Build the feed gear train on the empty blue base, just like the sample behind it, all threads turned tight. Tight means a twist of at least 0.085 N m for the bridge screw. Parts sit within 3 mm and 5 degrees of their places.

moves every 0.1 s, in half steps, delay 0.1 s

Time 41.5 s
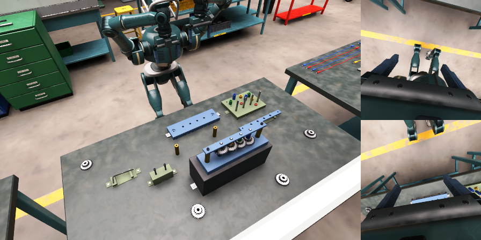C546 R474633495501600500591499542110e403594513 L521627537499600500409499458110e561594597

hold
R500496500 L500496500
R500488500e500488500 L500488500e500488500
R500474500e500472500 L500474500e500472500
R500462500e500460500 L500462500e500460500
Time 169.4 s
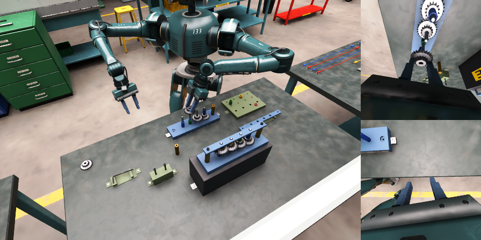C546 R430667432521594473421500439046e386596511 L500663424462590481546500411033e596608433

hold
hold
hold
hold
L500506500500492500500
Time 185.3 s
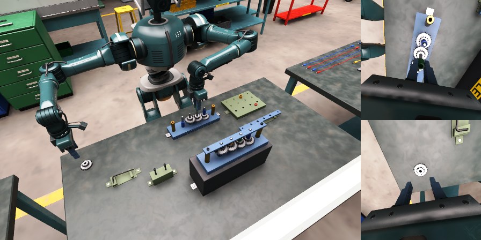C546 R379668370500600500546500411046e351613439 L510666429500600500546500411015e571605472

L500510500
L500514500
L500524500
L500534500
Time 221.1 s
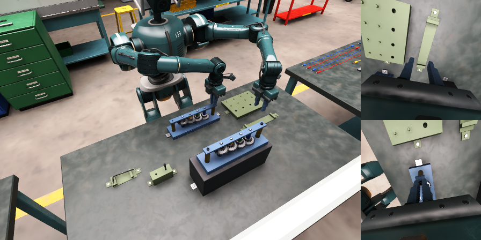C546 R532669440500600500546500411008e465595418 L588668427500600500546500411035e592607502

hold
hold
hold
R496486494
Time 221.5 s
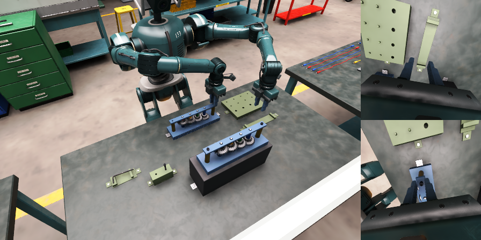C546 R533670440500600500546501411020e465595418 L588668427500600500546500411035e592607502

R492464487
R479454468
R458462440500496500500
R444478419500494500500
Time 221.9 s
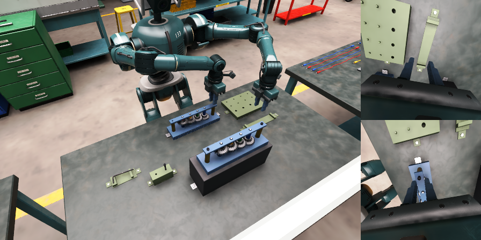C546 R530664437500600500546500411020e461592416 L588668427500600500546500411035e592607502

R439488409500494500500
R439496409500496500500
R438500411500496500500
R440502413500494500500
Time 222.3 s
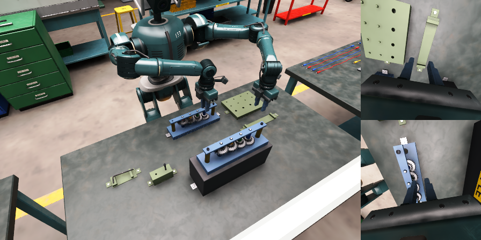C546 R516660417500600500550500413020e442592406 L588668427500600500546500411035e592607502

R440502411499494502500
R439502409499496502500e442504485
R438502411500496500500e443504488
R440502411500494500500e444508490
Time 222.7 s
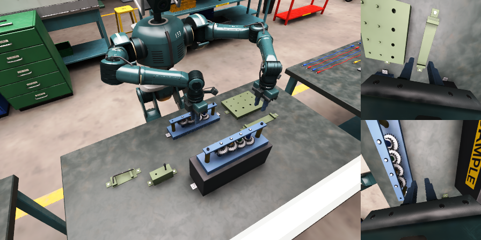C546 R503661398500600500553500415020e429593403 L588668427500600500546500411035e592607502

R440502411500494500500e450512492
R440502411499494502500e458512495
R438502411499494502500e466512495
R440504411e470514497
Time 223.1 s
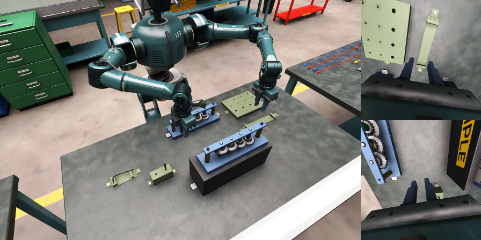C546 R491661379500600501557500418020e420596401 L588668427500600500546500411035e592607502

R440508411500496500500e476516496
R442514414498494499500
R446520420498494499500
R459524438
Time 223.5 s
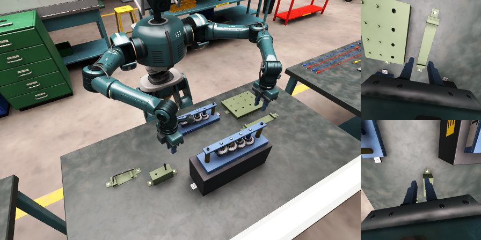C546 R478664361500600500560500420020e416600400 L588668427500600500546500411035e592607502

R477530467
R492526487
R499518497
R501508498
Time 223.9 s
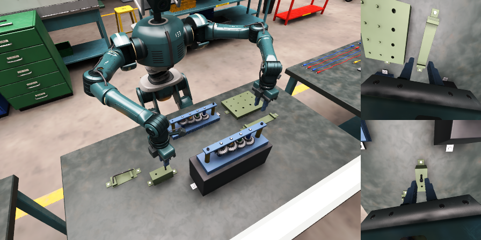C546 R473669354500600500560500420020e416603400 L588668427500600500546500411035e592607502

R500504500
hold
hold
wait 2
R500510500
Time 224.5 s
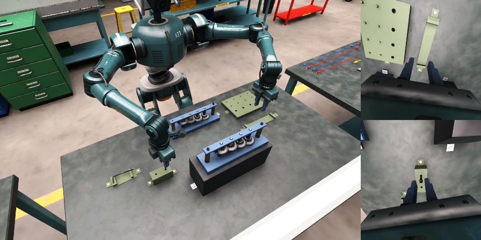C546 R473670354500600500560500420020e416603400 L588668427500600500546500411035e592607502

R500520500
R498520499
R500510500
R500502500
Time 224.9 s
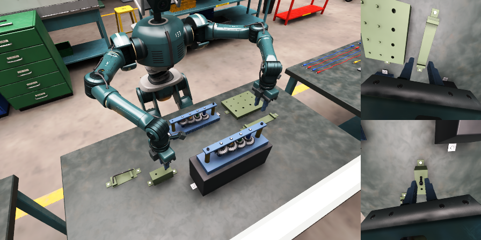C546 R473673354500600500560500420020e416605400 L588668427500600500546500411035e592607502

hold
R500500500500500500480
hold
hold
hold
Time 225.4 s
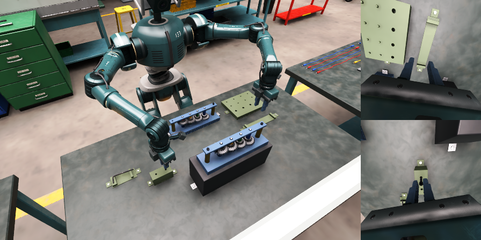C546 R473673354500600500560500420009e416605400 L588668427500600500546500411035e592607502

hold
hold
R500472500 L480496504500490500484
R500442500 L457490509500480500500
R499412502 L436484515499470497500
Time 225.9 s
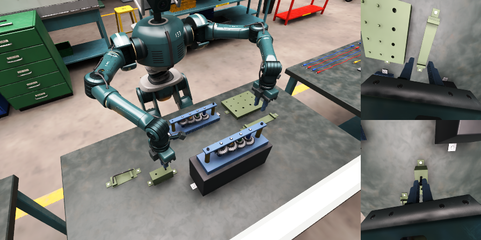C546 R473669354500600500560500420009e415602400 L585667428500600500550500414027e592607503

R499398508 L427484518499464497500
R505400531502494501500 L422486519500462500500
R508414559502490501500e479452512 L420488519499460502500
R509436583500486500500e468454515 L423490517500460500500
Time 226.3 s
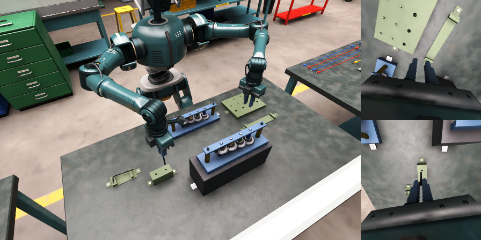C546 R474649359500600500563500422009e412593402 L569664431500600500571500429019e592605503

R509452597500484500500 L423492517500460500500
R511464604502482501500 L425494518500460500500
R512466607502482501500 L425496518500460500500e490486480
R512468607502482501500 L423498517500462500500e487486475
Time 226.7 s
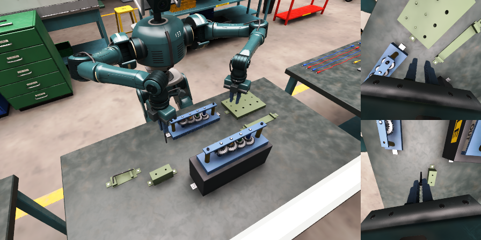C546 R476639379500600500572500430009e406586405 L553662435501600500588499453019e590603499

R512470607502482501500 L420500519500462500500e486488472
R513474609502482501500 L426502516498462499500
R514482607502482501500 L437504513498466499500
R512514588502486501500 L457510509499478502500
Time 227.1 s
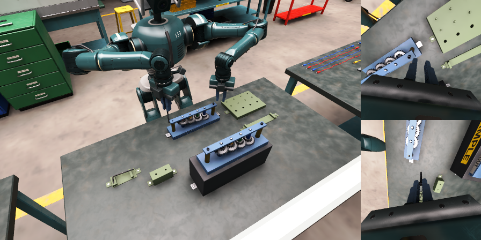C546 R478633402500600499580500440009e405582407 L537663439501600500598499478019e587601493

R508546566503490499500e508504496 L475516507499488502500
R505554535 L491516503
R503542511 L496512501
R500526500
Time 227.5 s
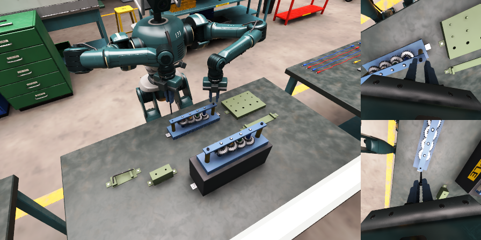C546 R480641414500600500584500445009e406583406 L532665440500600499599500486019e586602491

R501514498
hold
hold
hold
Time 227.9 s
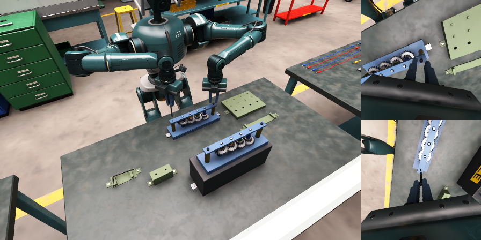C546 R480644414500600501584500445009e406584406 L532666440500600499599500486019e586602491

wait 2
R499510504 L502514501
R498522506 L504524501
R497526503 L504520501
R500524500 L500510500500500500480
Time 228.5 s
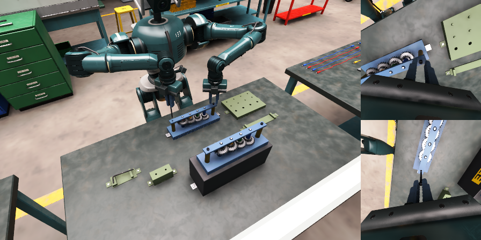C546 R480647414500600500584500445009e406586405 L533669440500600500599500486019e587604491

R500520500
R500518500
R500516500 L501500498
R501520498
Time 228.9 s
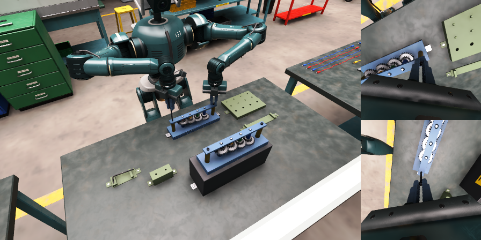C546 R480651414500600501584500445009e407587404 L532670440500600500599500486008e586604491

R501530498
R500542500
R500552500e508516494
R500554500500498500500
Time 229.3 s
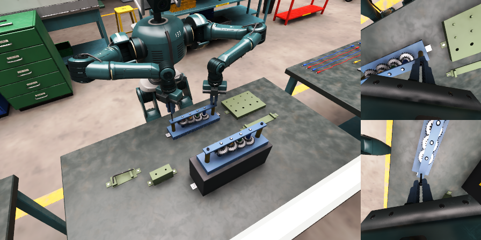C546 R480658414500600500584500445009e408591403 L532670440500600500599500486008e586604491

R500550500
R500542500
R500530500
R500520500 L503500499500500500500
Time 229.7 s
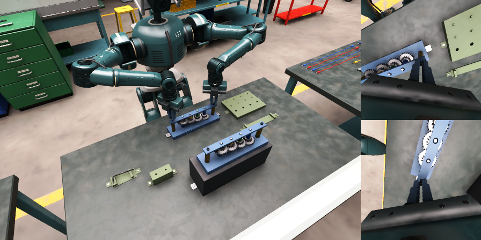C546 R480668414500600500584500446009e409595402 L532670440500600500599500486008e586604491

R500510500
hold
hold
L503502499
R499504504500508500500 L503504499500508500500
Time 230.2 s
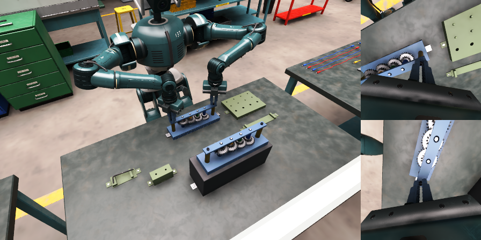C546 R480670414500600500584500446009e409595402 L532670440500600500599500486008e586604491

R499504502500546500500 L503504499500546500500
R499504502500588500500e506494502 L503504499500586500500
R499504504502608501500 L503504499502606501500
R499504504502614501500 L501504498502612501500
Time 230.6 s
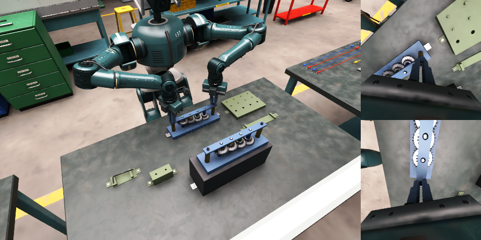C546 R480670414500600500555499416009e409594402 L533670440500600499585500448008e587605491

R499504504500614500500e506488502 L501504498502614501500e496500501
R499504504500614500500 L500504500502614501500
R499504504502614501500 L500504500502614501500
R499504504502616501500e508492502 L500504500502614501500
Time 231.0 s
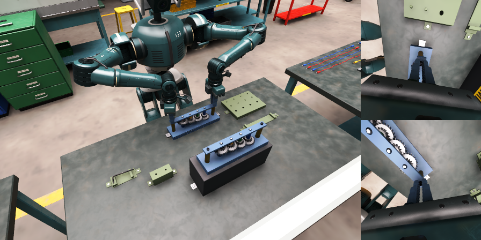C546 R480670413501600499477500403009e410592403 L533670440500600499521499402008e587605491

R499504504501616503500 L500504500502614501500
R499504504500614500500 L500504500502614501500
R499504504500614500500e505486504 L500504500502614501500
R499504504502614501500 L499504502502612501500
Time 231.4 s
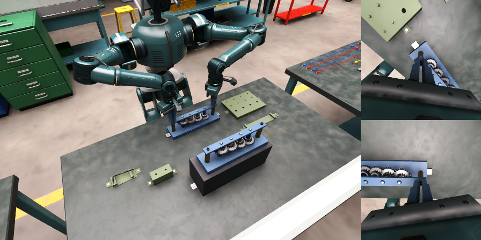C546 R480670413501600500418500443009e410590403 L533670440500600499451499413008e587606491

R499504504502614501500 L499504502503612499500e499498497
R499504504500616500500 L501504503503614499500
R499504504499614502500 L501504503504614499500
R499504504502614501500e511486506 L501504503504614499500
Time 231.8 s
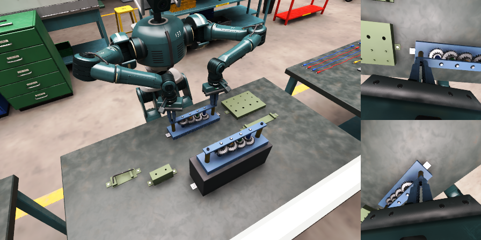C546 R480670413501600499405501531009e412587404 L532670440500600499401500486008e587606491

R499502502502614501500 L501504503503614499500
R499502502500608500510 L501504503502606501510
R499502502500570500507 L501504503502568501508
R499502502 L502502501502526501500
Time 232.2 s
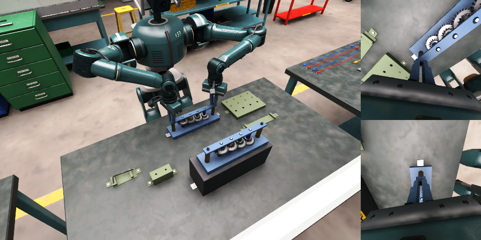C546 R480670414500600500454501589015e413584405 L533670440500600500419500558016e587608492

hold
R500500500500494500500 L500498500501492498500
R500500500502454501500 L500500500499454497500e500490500
R500500500502412501500 L500500500498412499500
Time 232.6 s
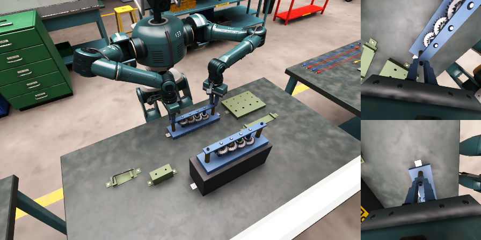C546 R480670414500600500453500588016e413585405 L533670440500600500418500558016e587607491

R500500500500390500500e495510496 L500500500498390499500
R500500500500386500500 L500500500498386499500
R502500501500384500500 L500502500498384499500
R500500500502386501500 L500502500497386501500e498496499
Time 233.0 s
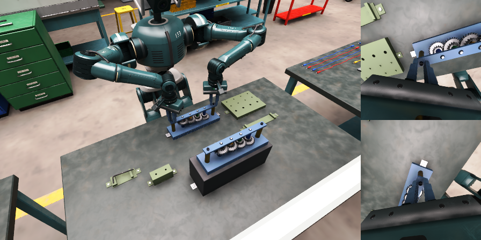C546 R480670414500600500408500539016e412587404 L533670440500600500400500493016e587606491

R500500500502384501500 L500500500498384499500
R500500500500386500500e497510497 L500498500500386500500
R500500500501384498500 L500500500500384500500
R500500500503386499500 L500500500498386499500
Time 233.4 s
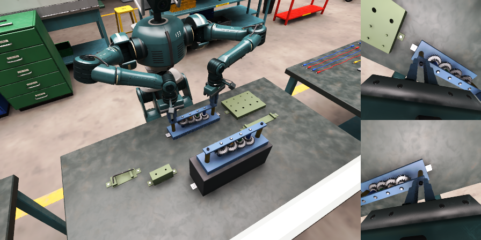C546 R480670414500600500414500448016e411590403 L533670440500600500447500415016e587606491

R500502500502386501500e499510497 L500500500498386499500
R500500500500386500500 L500500500498386499500e501492503
R502500501500386500500 L500500500498386499500
R500500500503386499500 L500500500498386499500
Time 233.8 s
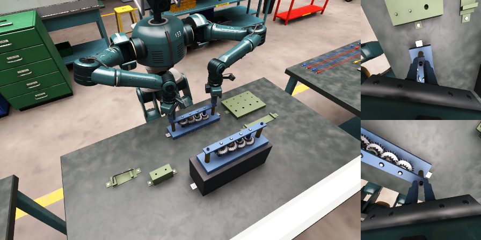C546 R480670414500600500481500402016e410593402 L533670440500600500527500404016e586605491

R500502500503386499500e496506499 L500500500498386499500
R500500500500384500500 L500500500498384499500
R499500502500384500500 L499500502498386499500e498490499
R500500500502386501500 L499502502498386499500
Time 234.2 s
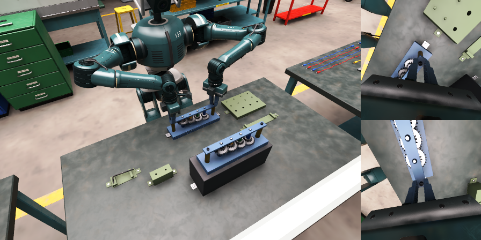C546 R480670414500600500560500420016e410594402 L533670440500600500590500455016e586604491

R500500500502386501500 L500500500498386499500
R500500500501386498500 L501500498498386499500
R500500500501386498500e498504499 L500500500500384500500
R500500500502386501500 L500500500500386500500
